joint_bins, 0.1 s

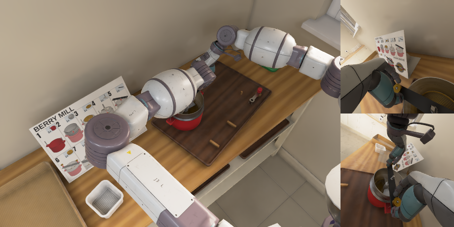R joints 100 24 -88 64 115 -65 -57, 825 -4 178, -1 0 -100, 0 100 0, 31, tips 22 32 153, 34 83 154, 9 83 155. L joints 112 32 -107 97 72 -106 144, 723 180 178, 0 0 -100, -17 -99 0, 30, tips 21 -33 153, 33 -83 155, 9 -84 155. Torso joints 525. Base. Camera 65 381 1146, 54 -17 -82, -32 -95 -2

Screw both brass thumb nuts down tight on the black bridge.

130 128 128 129 127 129 131 48 128 128 128 128 128 128 128 128 128 133 128 125 129 130 130 127 43 128 128 128 128 128 128 128 128 128 126 128 128 128
